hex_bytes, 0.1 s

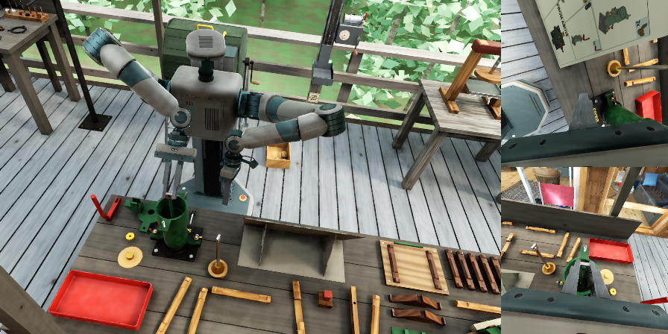R -203 887 706, -10 71 -70, -99 0 14, 21. L -17 1041 809, -10 94 -33, -26 -34 -90, 0. Base. Camera 1206, 6 72 69, 100 -8 0

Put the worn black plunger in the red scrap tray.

8298017D7800800800FFF800800800800800800FFF800800800
